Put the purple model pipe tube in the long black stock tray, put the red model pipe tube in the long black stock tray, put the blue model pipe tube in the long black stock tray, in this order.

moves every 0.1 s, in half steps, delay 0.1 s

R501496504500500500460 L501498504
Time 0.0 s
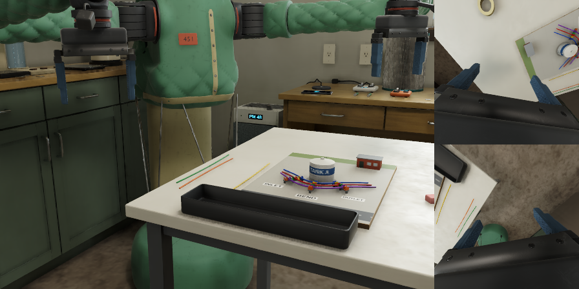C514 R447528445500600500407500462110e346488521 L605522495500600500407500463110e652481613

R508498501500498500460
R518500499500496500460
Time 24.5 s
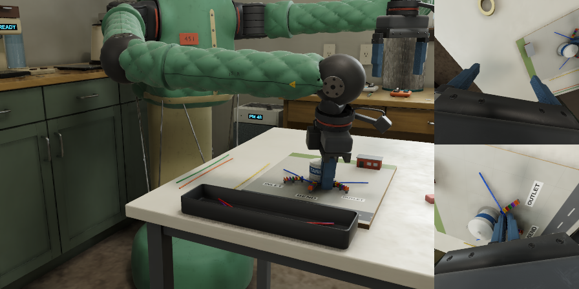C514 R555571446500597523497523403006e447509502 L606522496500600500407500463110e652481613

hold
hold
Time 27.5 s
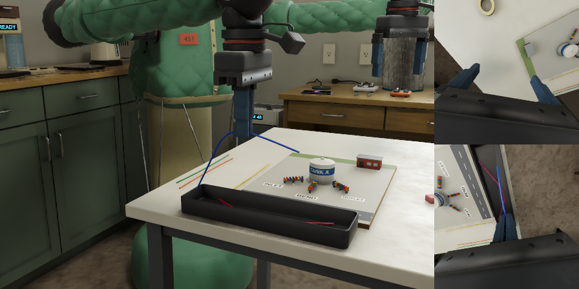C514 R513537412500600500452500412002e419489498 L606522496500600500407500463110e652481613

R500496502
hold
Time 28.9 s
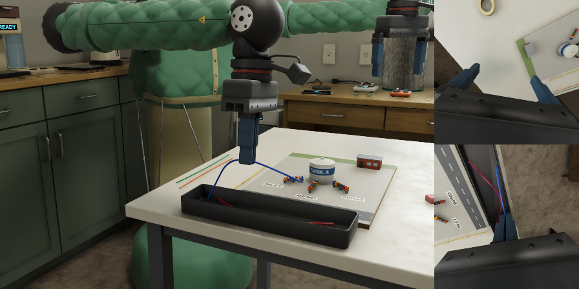C514 R516553411490598481452478415002e419492498 L606522496500600500407500463110e652481613

R532558499476500514500
R536560498485500507500
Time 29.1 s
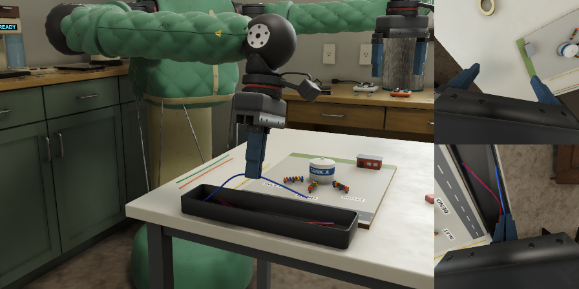C514 R518557411485595473454469417002e423494498 L606522496500600500407500463110e652481613

R535560500498500500500
R529548503511500492500
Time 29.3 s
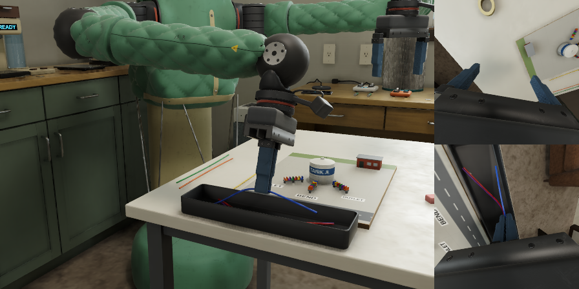C514 R522564411483594470454465418002e427498499 L606522496500600500407500463110e652481613

R519530503522500486500
R513520506530500483500
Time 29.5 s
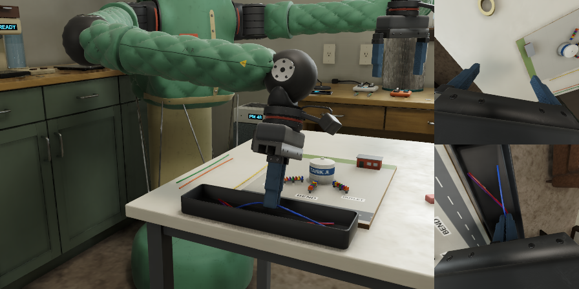C514 R525569411486596475453472416002e430501499 L606522496500600500407500463110e652481613

R507508507530500483500 L496496501
R508506509526500486500
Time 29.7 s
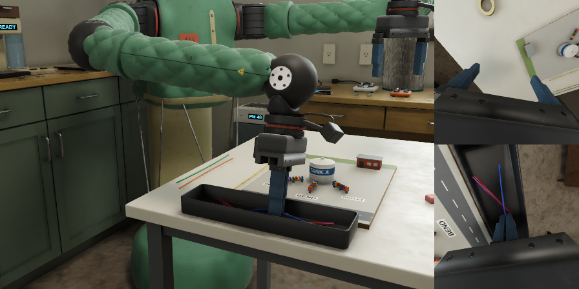C514 R527571411492599486452484414002e433503499 L606522496500600500407500462110e652481613

R505502507518500489500
R503498508513500492500 L498496502
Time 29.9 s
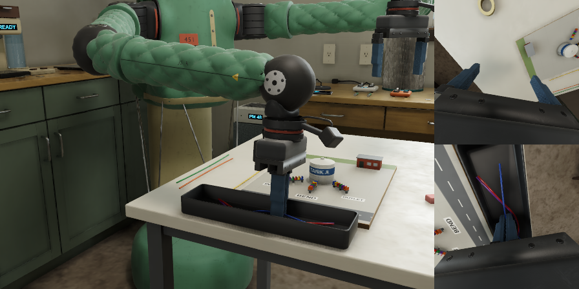C514 R528572412497600495451494413002e435505500 L605522496500600500407500462110e652481613

R499496506507500495500
R499496504504500497517
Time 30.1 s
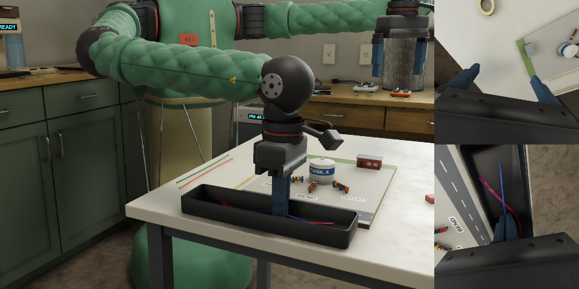C514 R528572412499600499451499413002e435505500 L606522496500600500407500463110e652481613

hold
hold
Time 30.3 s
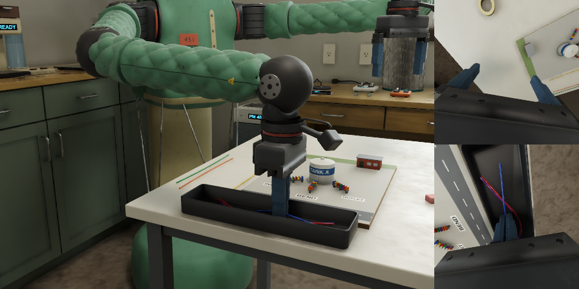C514 R528572412500600500451500413003e435505500 L606522496500600500407500463110e652481613

hold
hold
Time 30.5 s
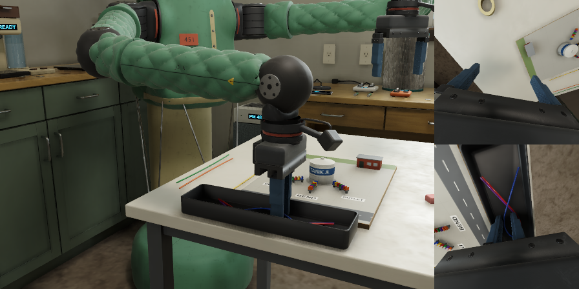C514 R528572412500600500451500413019e435505500 L606522496500600500407500463110e652481613

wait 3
R496496501
hold
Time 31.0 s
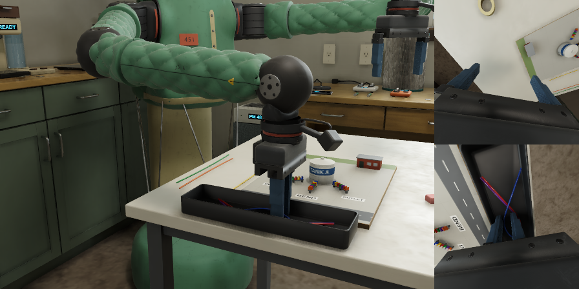C514 R528572412500600500451500413019e435505500 L606522496500600500407500463110e652481613

hold
hold
R496486503e529498503
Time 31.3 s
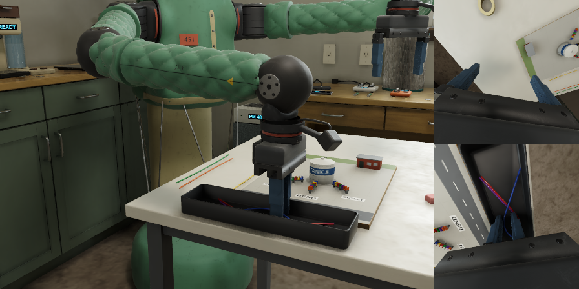C514 R528571412500600500451500413019e435505500 L606522496500600500407500463110e652481613

R496474503e529490501
R494454503
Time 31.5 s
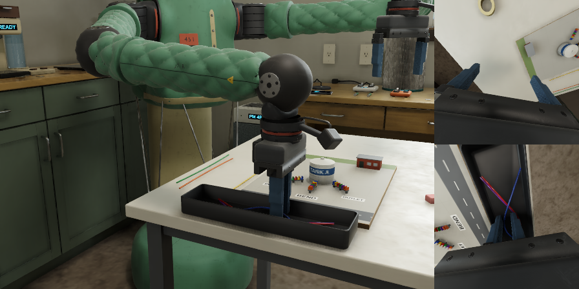C514 R528569412500600500451500413019e434503500 L606522496500600500407500463110e652481613

R493440505
R487422504
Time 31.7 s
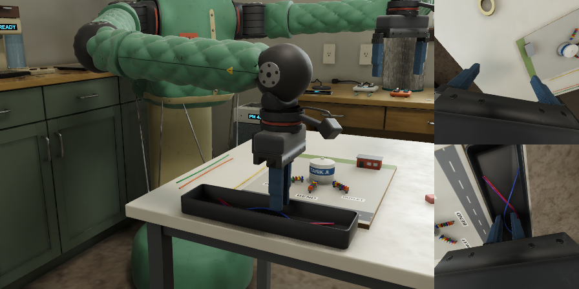C514 R527563413500600499451500413019e433501499 L606522496500600500407500463110e652481613

R481414507502500500540
R471408511502500500540e491464497
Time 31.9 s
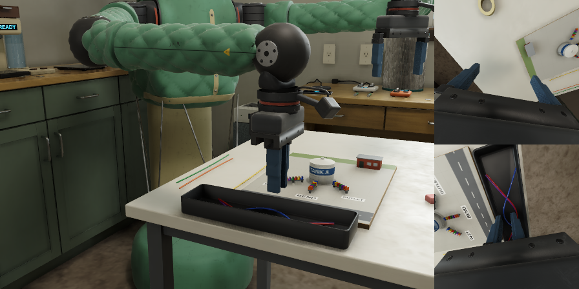C514 R526555413500600500451500413019e430497499 L606522496500600500407500463110e652481613

R464410514500500500540e485462494
R460420513500500500540
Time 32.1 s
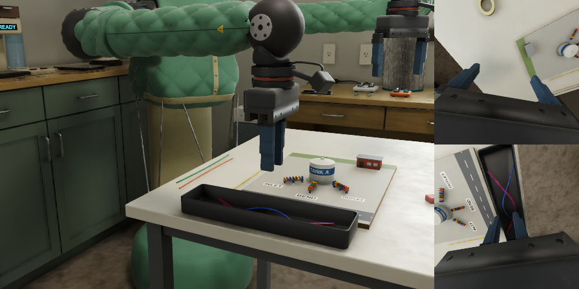C514 R521543415500600500451500413059e425492498 L606522496500600500407500463110e652481613

R462434512500498500521
R467454512
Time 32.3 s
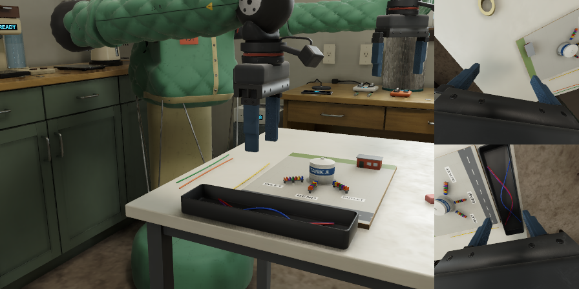C514 R518539416500600500452500412070e421490498 L606522496500600500407500463110e653481613

R475466508
R485480507
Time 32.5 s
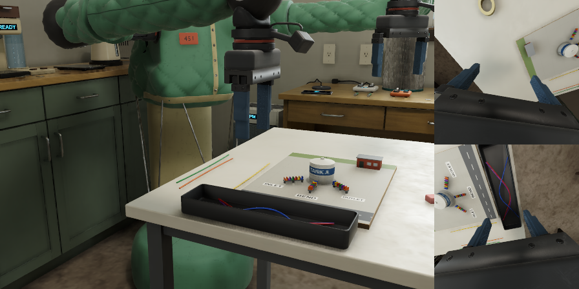C514 R515535416500600499452500412070e418488498 L606522496500600500407500463110e652481613

R490488504
hold
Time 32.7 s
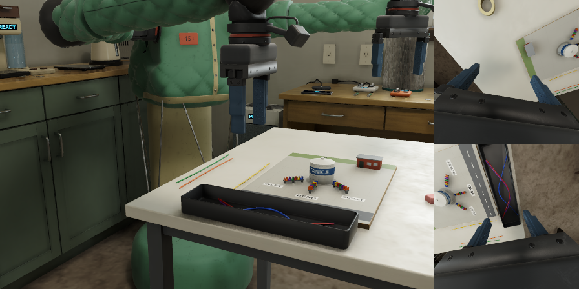C514 R515534416500600500452500412070e417488498 L605522496500600500407500463110e652481613

R496496503
hold
